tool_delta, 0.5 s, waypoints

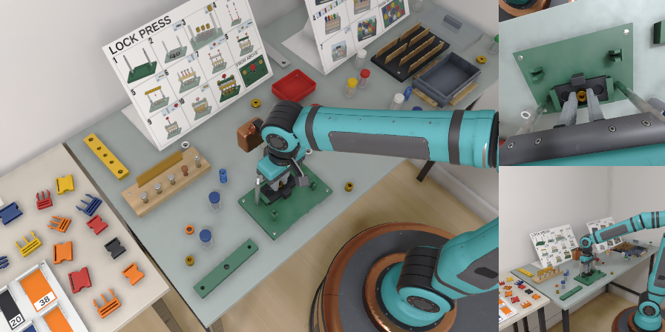R 73 908 528, 0 100 0, -76 0 -65, 18. Camera 949, 0 84 54, 100 0 0

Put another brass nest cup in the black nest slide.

R500501490500500500515
